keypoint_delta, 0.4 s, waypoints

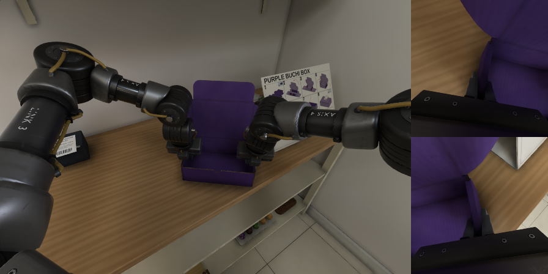R 164 477 483, 6 89 44, 99 0 -12, 9. L -64 477 510, 5 90 44, 99 0 -12, 9. Base. Head 23 37. Camera 504, 0 60 80, 100 0 0

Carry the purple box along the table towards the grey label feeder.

R500502500504499502495499503 L500499500497499504506499504 B500500500
